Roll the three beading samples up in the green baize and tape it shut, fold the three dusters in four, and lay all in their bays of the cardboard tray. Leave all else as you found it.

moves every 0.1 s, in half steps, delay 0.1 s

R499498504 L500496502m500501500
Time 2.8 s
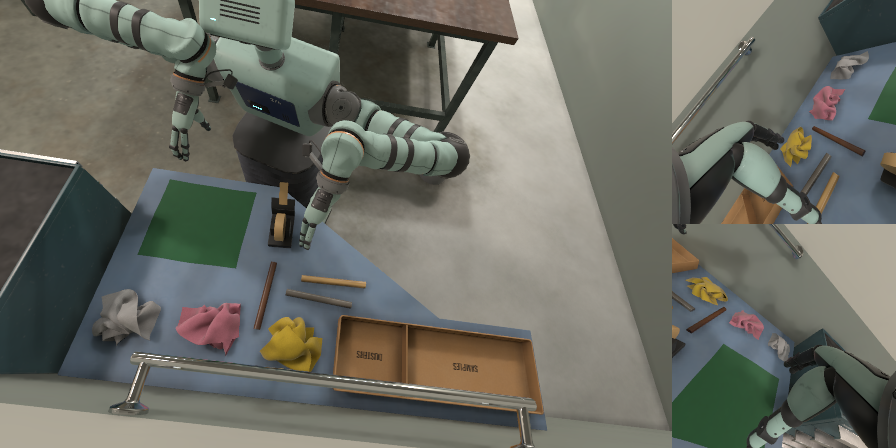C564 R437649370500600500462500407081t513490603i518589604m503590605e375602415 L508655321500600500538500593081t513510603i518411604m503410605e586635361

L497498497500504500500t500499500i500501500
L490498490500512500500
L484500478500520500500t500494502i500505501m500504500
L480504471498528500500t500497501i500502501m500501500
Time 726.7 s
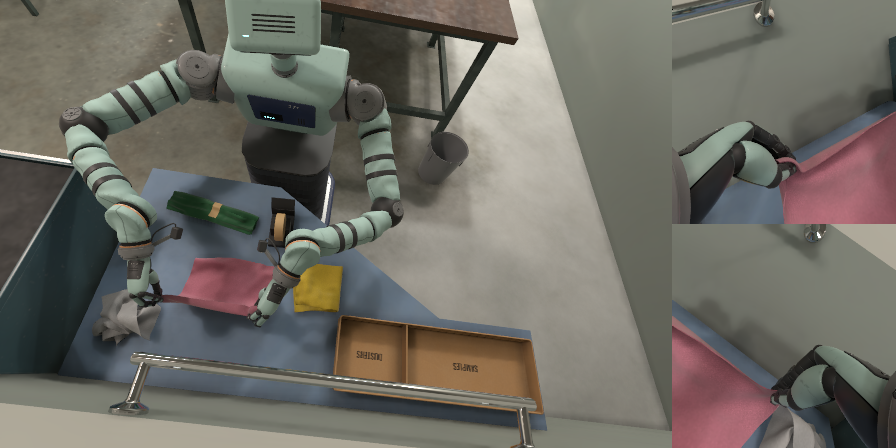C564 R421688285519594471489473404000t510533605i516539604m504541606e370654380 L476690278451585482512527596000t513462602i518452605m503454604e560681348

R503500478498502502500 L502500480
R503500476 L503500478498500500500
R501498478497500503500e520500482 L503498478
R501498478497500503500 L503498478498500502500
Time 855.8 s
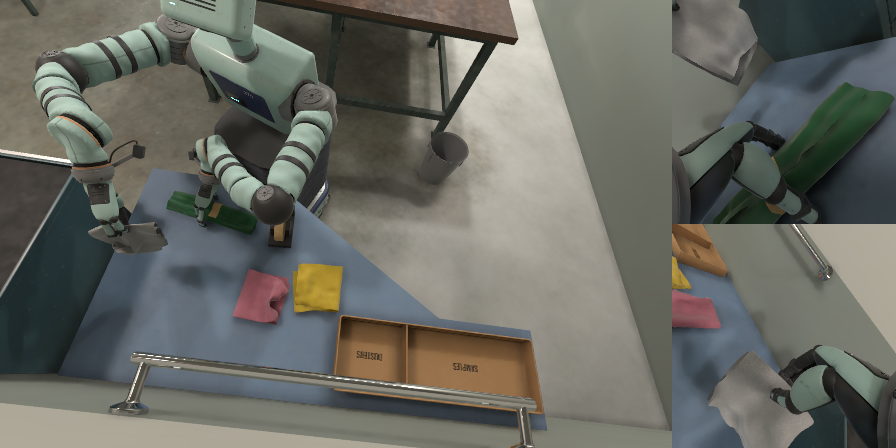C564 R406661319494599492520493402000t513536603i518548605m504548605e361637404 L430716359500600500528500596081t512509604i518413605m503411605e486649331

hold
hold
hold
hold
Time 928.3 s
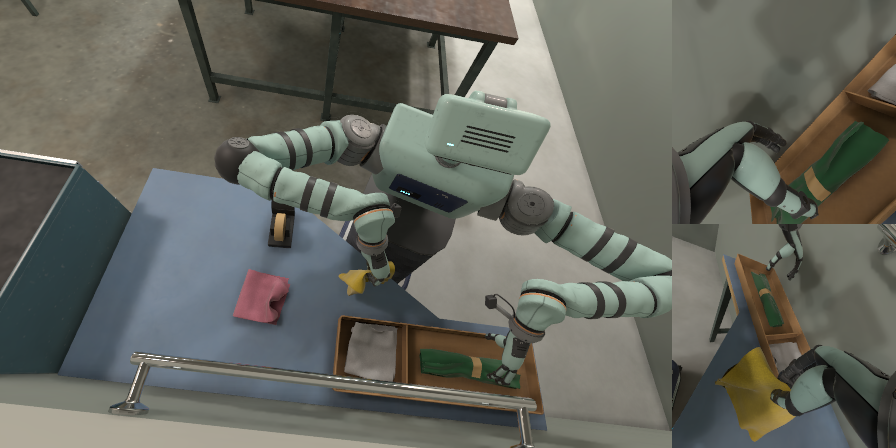C564 R546676303493598517538518409000t513535603i517547605m503548604e469628344 L616684254500600500512500599074t513504604i518418606m504417605e694633288

R521500499500528500500
R521500499502528500500
R521498497502526500500
R519500496500526500500
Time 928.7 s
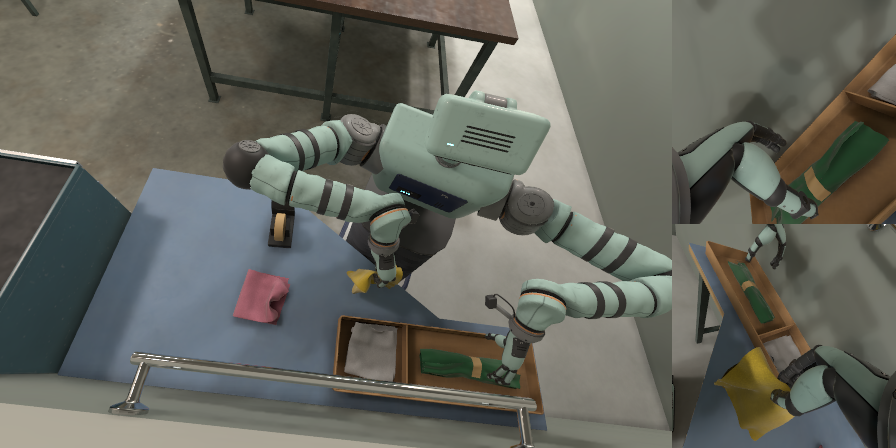C564 R551676302497598520518520404000t512535603i517547605m503548604e475623338 L616684254500600500512500599074t513504604i518418606m504417605e694633288

R519500498500528500500
R519500498500528500500
R519500498500526500500
R515500499502520500500
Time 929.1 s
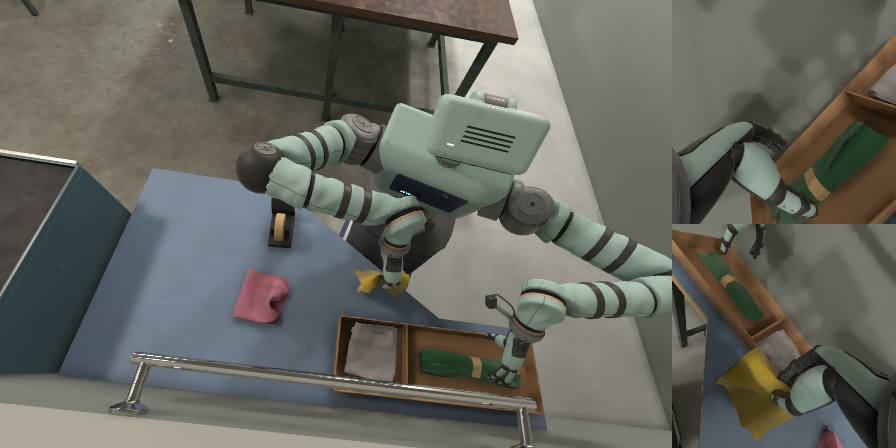C564 R555677301501598520497520402000t512535603i517547605m503548604e482617333 L616684254500600500512500599074t513504604i518418606m504417605e694633288

R510500500500514500500
R504498501
hold
R500496502500500500500
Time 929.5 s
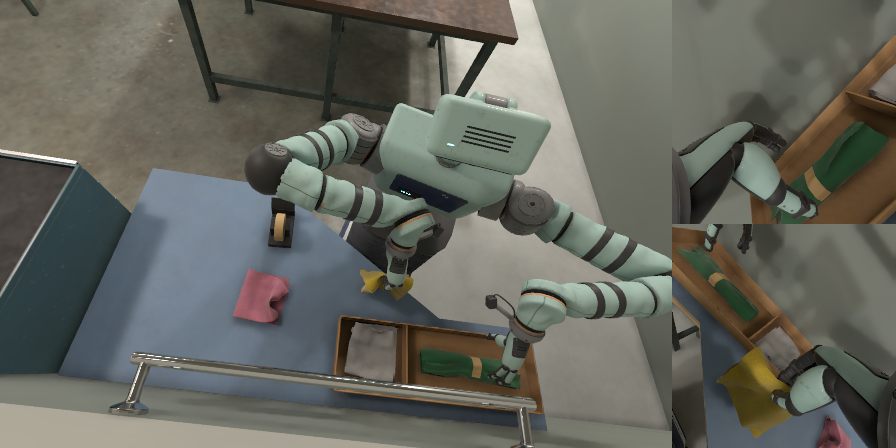C564 R557677300503598521488521403000t512535603i517547605m503548604e487615330 L616684254500600500512500599074t513504604i518418606m504417605e694633288

hold
hold
hold
hold
R497498503
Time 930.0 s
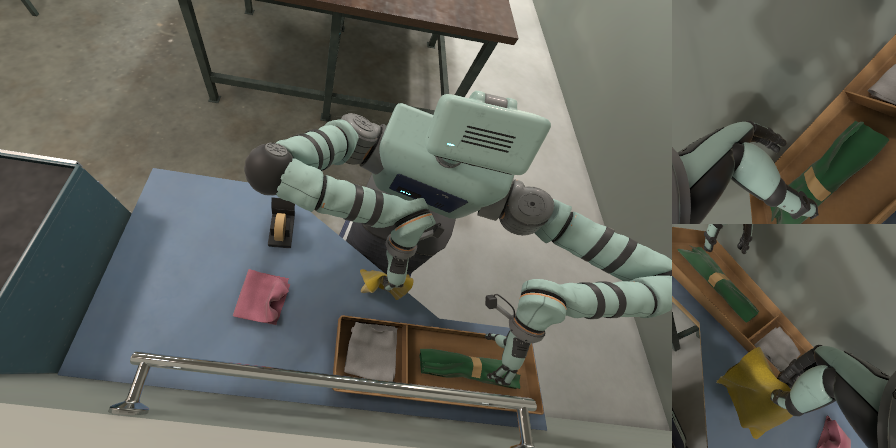C564 R557677300503598521488521403000t512535603i517547605m503548604e487614330 L616684254500600500512500599074t513504604i518418606m504417605e694633288

hold
hold
hold
hold
